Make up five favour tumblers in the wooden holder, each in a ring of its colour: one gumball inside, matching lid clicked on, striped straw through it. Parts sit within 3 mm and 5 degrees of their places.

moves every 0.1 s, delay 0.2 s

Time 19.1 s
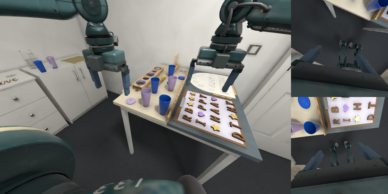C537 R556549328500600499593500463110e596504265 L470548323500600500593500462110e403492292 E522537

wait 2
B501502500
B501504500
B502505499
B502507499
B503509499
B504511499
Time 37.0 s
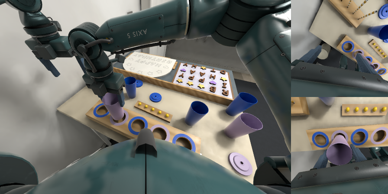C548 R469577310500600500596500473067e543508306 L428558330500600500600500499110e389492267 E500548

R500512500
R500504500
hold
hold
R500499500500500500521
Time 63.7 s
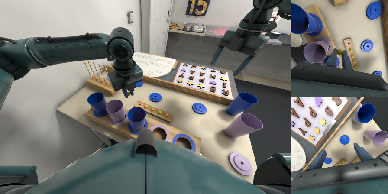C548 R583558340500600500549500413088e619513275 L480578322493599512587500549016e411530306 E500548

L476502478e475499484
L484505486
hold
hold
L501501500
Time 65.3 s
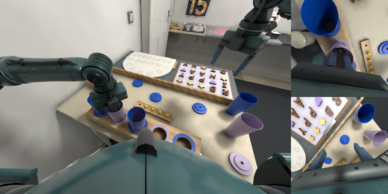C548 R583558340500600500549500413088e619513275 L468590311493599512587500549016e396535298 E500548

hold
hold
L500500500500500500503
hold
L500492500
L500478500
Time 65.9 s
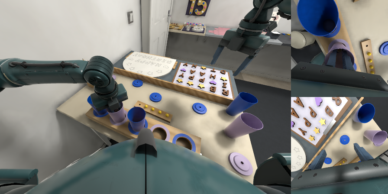C548 R583558340500600500549500413088e619513275 L468591311493599513587500549019e396536298 E500548

L504467501500499500500
L511461503500498500500e512476506
L523469507499496500500
L536486511499494500500
L544502513500492500500
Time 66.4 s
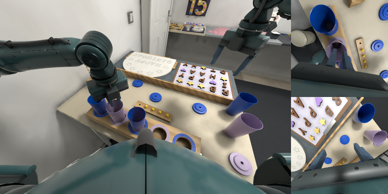C548 R583558340500600500549500413088e619513275 L471577312493599513586500551019e398529299 E500548

L545513513500492500500
L542521513500493499500
L539527512500493499500
L537531511500493500500
L535534511500494500500
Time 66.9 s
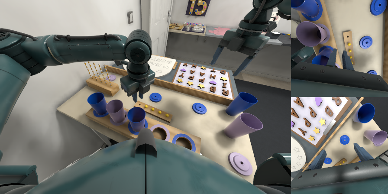C548 R583558340500600500549500413088e619513275 L494581319491599511578500562019e421528310 E500548

L530533509501495499500e528514504
Re500497498 L522528507501496499500
L514518505e514511502
L506508502e504507500
hold
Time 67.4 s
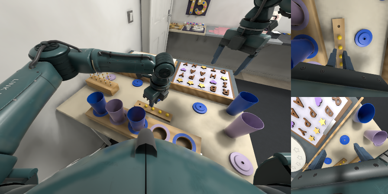C548 R583558340500600500549500413088e618513275 L510597323490599510572500570019e439536313 E500548

hold
hold
hold
hold
L498514501499499500509
L497527501
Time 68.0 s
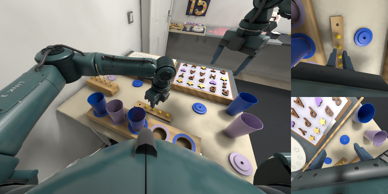C548 R583558340500600500549500413088e618512275 L511598323491599510572500570019e441537314 E500548

L498528501
L500521500
L500511500
hold
L500500500
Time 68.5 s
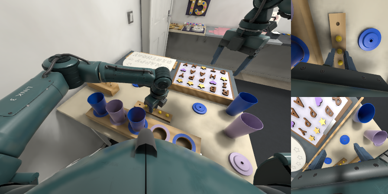C548 R583558340500600500549500413088e618512275 L510609324491599509571500570028e441544313 E500548

hold
hold
hold
L500500500500500501487
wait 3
L500498500
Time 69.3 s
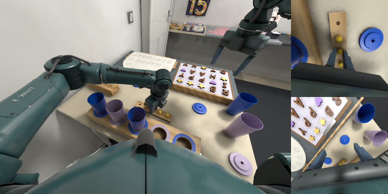C548 R583558340500600500549500413088e618512275 L510610324490599509571501570017e441544313 E500548

L500486500
L499473499
Re500499500 L497463496e494478500
L494457493e491473499
L489457488e486475498
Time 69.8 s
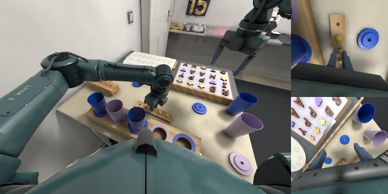C548 R583558340500600500549500413088e618512275 L510604323490599509571501570016e440541314 E500548

L485460482500500500500e483479497
L482463478e482480496
L479469475e481486496
L476478471500500500500e478489495
L474489467
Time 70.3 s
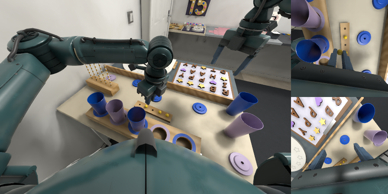C548 R583558340500600500549500413088e618512275 L503581316490599510571500570016e433528312 E500548

L477499471
L483504479
L491504489
hold
hold
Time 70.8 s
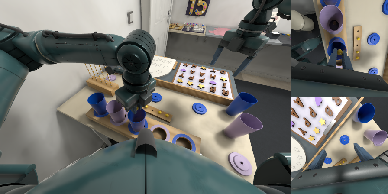C548 R583559340500600500549500413088e619512275 L491576301491599510571499570016e422526310 E500548

L501501500
hold
L500500500
hold
hold
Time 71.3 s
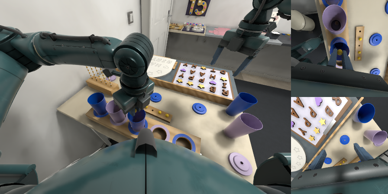C548 R583559340500600500549500413088e618512275 L490577300491599510571500570016e422526310 E500548

L500511502
L500522503
L499527502
L500527501
L500522500
L501515500
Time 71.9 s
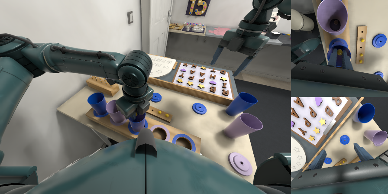C548 R583559340500600500549500413088e618512275 L490586301490599510571500570016e421530310 E500548

L500508500
hold
hold
hold
L500500500500501500503
hold
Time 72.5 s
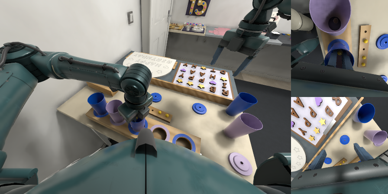C548 R583559340500600500549500413088e618512275 L490592301491599510571500570016e421535311 E500548

L500492500
L500478500
L502467504
L504461510500502500500
L508470521500506500500
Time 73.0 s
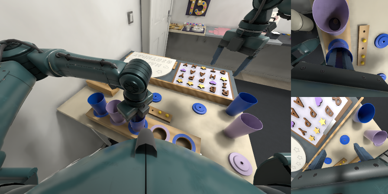C548 R583559340500600500549500413088e618512275 L490587301491599510572500570019e421532310 E500548

L514488534500510500500
L517509540500511500500
L515526537501510500500
L512536531501508500500e511517504
L511540527500507500500e509517503
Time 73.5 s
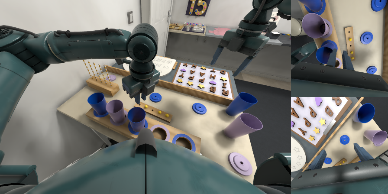C548 R583559340500600500549500413088e618512275 L496577314492599510580500560019e425528311 E500548

L509538522501506500500
L506532514501504499500
L503522507
L501511503
hold
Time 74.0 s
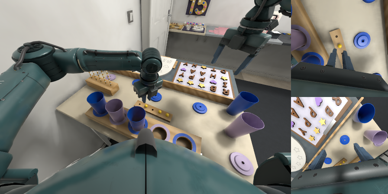C548 R583557340500600500549500413088e618511275 L501595328493599512587500550019e430536313 E500548

hold
hold
hold
L499513499500501501509
L498526498
L499527499
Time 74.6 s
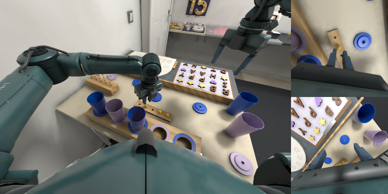C548 R583557340500600500549500413088e618512275 L502598328494599512587499550019e430538313 E500548

L500520500
L500511500
hold
hold
hold
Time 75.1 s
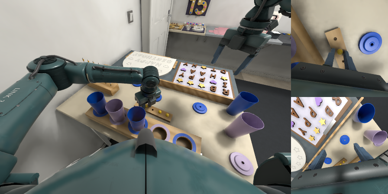C548 R583557340500600500549500413088e618512275 L501609328493599512587500549028e431544313 E500548

hold
L500500500500500500486
hold
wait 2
L500490500
L500474500
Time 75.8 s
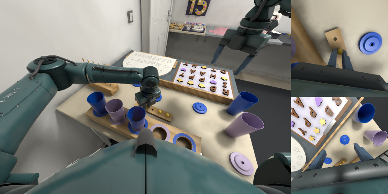C548 R583557340500600500549500413088e618512275 L501609328493599512587500549016e430544313 E500548

L495461499e493478500
L485455498e486472497
L474456497e474476493
L465461495e465481489
L458466494
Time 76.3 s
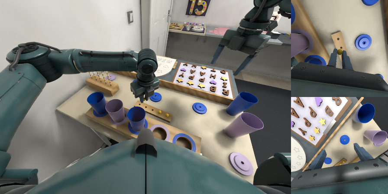C548 R583557340500600500549500413088e618511275 L497591327493599512587500549016e427535312 E500548

L455470494
L452478494
L448487494
L446494493
L446497493
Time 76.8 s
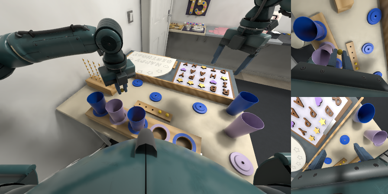C548 R583557340500600500549500413088e618512275 L472575324494599512587500549016e405528303 E500548

L451501494e461503464
L460505495
L474505496
L489503498
L498501501501499500500
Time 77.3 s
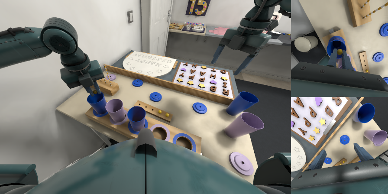C548 R583557340500600500549500413088e618512275 L447575321494599512587500549016e383530285 E500548

L501500501
L501500500500500500500
hold
hold
L500511502500500501500
L500522503
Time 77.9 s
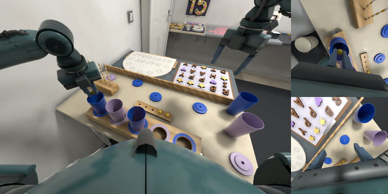C548 R583557340500600500549500413088e618512275 L445575321494599512587500549016e381531283 E500548

L500527502
L500526500
L500521499
L500515500
L500508500
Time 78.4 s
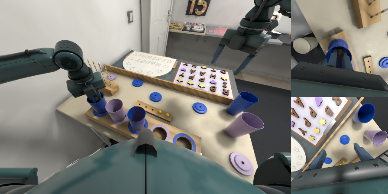C548 R583557340500600500549500413088e618512275 L445587322493599512587500549016e381535283 E500548

hold
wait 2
L500499501500500500503
hold
L500492500
L500478500
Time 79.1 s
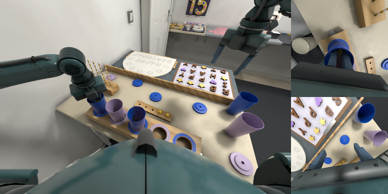C548 R583557340500600500549500413088e618512275 L445590322493599512587500549016e381537283 E500548

L500469499
L500468500
L500477500e501487500
L500490500e501492500
hold
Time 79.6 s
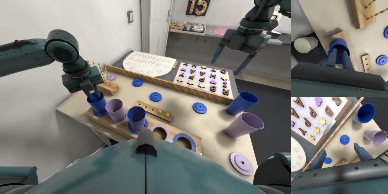C548 R583557340500600500549500413088e618512275 L445578322493599512587500549019e381533283 E500548

hold
L514500505499500500540
L529500511499500499540
L539500516498500499540
L544501518498500498540
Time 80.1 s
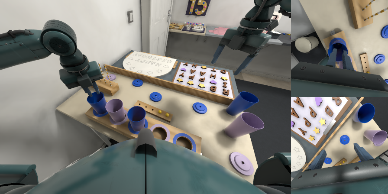C548 R583557340500600500549500413088e618512275 L448576323493599511587501549020e383530286 E500548

L546505518498500498540
L546509518498500498540
L544514517498500498538e540503524
L543519517498500498500e538506520
L542522517498500498500e540509518
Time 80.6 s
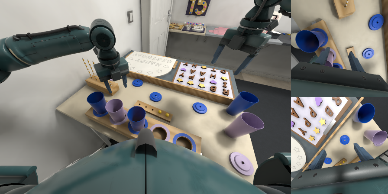C548 R583557340500600500549500413088e618511275 L471578332495600507587500549065e403531302 E500548

L542522517498500499500
L541522517499500499500
L541522517499500498500
L542522517498500498500
L541521516498500498500
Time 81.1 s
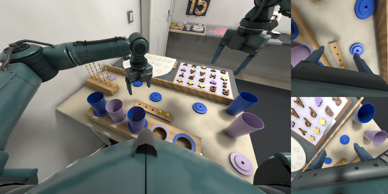C548 R583557340500600500549500413088e618512275 L495589341497600503587501550094e426536312 E500548

L534518514
L525513511500500499500
L513507506
hold
hold
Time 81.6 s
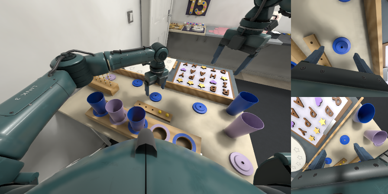C548 R583557340500600500549500413088e618512275 L515599348500600500587500550094e448542313 E500548

hold
hold
L499516502
L498530503499501500500e503513499
L499530501e504512499
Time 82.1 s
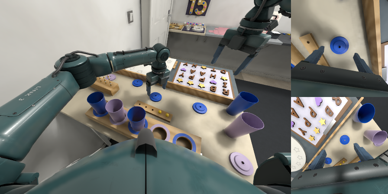C548 R583557340500600500549500413088e618512275 L516600349500600500587500550094e449543313 E500548

L500522500500500500500
L500512500
hold
hold
hold
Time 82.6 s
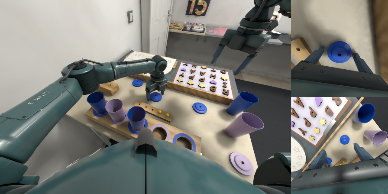C548 R583557340500600500549500413088e618512275 L515613350500600499587500549094e450548313 E500548

hold
L500500500500500500475
hold
hold
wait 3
L497491499
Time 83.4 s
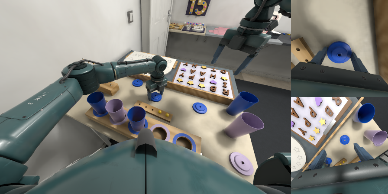C548 R583557340500600500549500413088e618512275 L515613350500600499587500549074e450548313 E500548

L491476496501500500500
L481467492502500501500
L468466487502500501500
L460468483502500502500e454479498
L457469482502500502500e453480494
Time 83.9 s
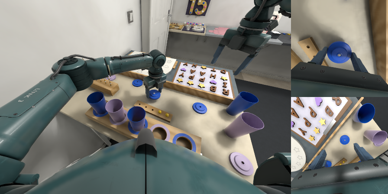C548 R583557340500600500549500413088e618512275 L511604348499600501587500549074e444544313 E500548

L457469482503500502500e456481491
L456470482503500502500e455483487
L456470482502500502500e459485485
L456470482502500502500e461483482
L455473481503500503500
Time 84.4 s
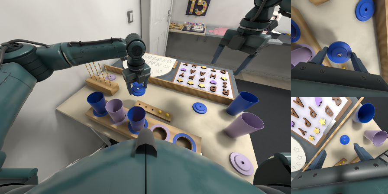C548 R583557340500600500549500413088e618512275 L488586338497600508587499549074e418533310 E500548

L453478481503499503500
L451484480503499502500
L449490479503500502500
L453494481503500503500
L461495485502500502500
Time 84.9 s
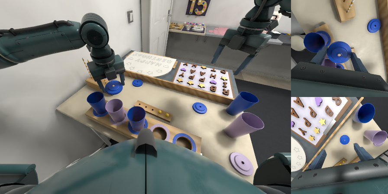C548 R583557340500600500549500413088e618512275 L463573328493599514587499549074e395528297 E500548

L474496490501500501500
L489498496500500501500
L498500499
hold
hold
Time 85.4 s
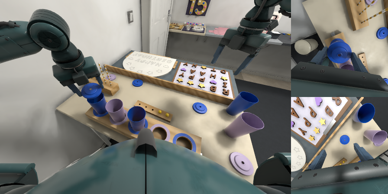C548 R583557340500600500549500413088e618512275 L445570321491598517587499549074e382529283 E500548

hold
L502508497500500500490
L503516495499500499500
L502517496
L500515498e500503499
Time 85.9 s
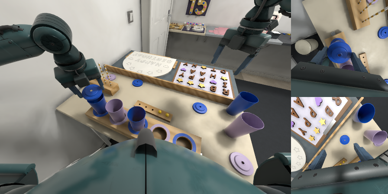C548 R583557340500600500549500413088e618512275 L446573320491598517587500549074e382529283 E500548

L499509502e499501499
L498503504
L499501504
L501500502499500500500
L501502501493499501500
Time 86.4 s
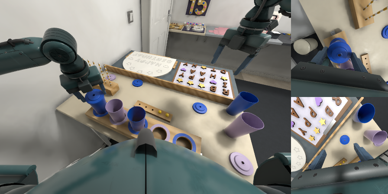C548 R583557340500600500549500413088e618512275 L445578320491598516587500549073e381532283 E500548

L500503500489499502500
L499503500492499502500
L498501499497499500500
L498501499498500496500
L499502499497501493500
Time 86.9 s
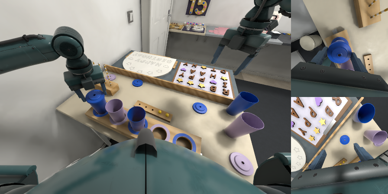C548 R583557340500600500549500413088e618512275 L445579321489599504586507550073e383532286 E500548

L500503500497501493500
L501503500497500494500
L501508500498500496500
L501512499
L501512499
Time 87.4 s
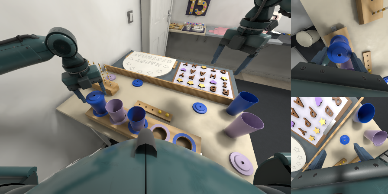C548 R583557340500600500549500413088e618512275 L445580321500600499587500549073e381534283 E500548

L501511499
L500505500
L500499500
L500492501498500499500
L499486502497500498500
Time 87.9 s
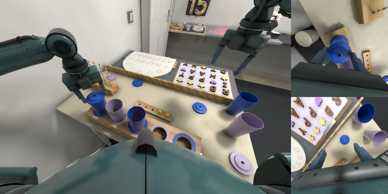C548 R583557340500600500549500413088e618512275 L446581321501600499587500549073e381534283 E500548

L498485503497500498500
L497487504497500498500
L498492503498500499500
hold
hold
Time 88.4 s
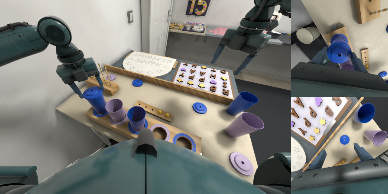C548 R583557340500600500549500413088e618512275 L445574322504600494587499549073e381533283 E500548

hold
hold
hold
hold
L502506497503500501500
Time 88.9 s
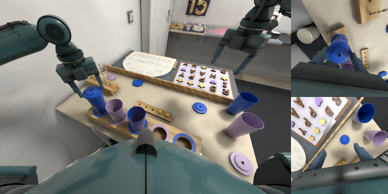C548 R583557340500600500549500413088e618512275 L445574322504600494587500549073e381532283 E500548

L504512494506500502500e499498497
L502515495504500502500e498500497
L501515498
L500511499
hold
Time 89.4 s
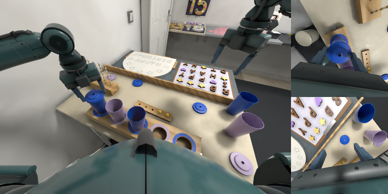C548 R583557340500600500549500413088e618512275 L446579320502600499587499549073e380532282 E500548

L500501500
hold
L500501500500500500520
hold
hold
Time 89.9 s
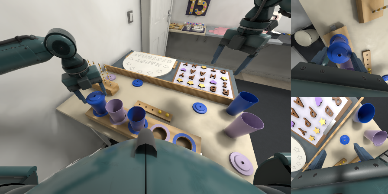C548 R583557340500600500549500413088e618512275 L446581320502600499587499549075e380533282 E500548

hold
L500498500
L500486500
L500475500
L500481500
